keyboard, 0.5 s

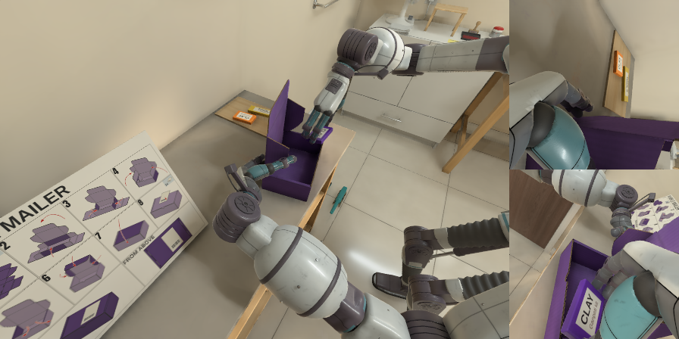R 216 486 623, -9 99 4, -63 -3 -78, 77, tips 22 9 154, 30 109 154, 6 104 154. L 69 507 503, 75 -1 66, 52 -61 -60, 119, tips 22 14 152, 30 -129 154, 6 -130 155. Base. Camera 1416, 2 74 68, 100 -2 0

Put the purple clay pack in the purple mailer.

R> a55 f16 s59 i4 e13 j5 x15 thumb -1 1 -1
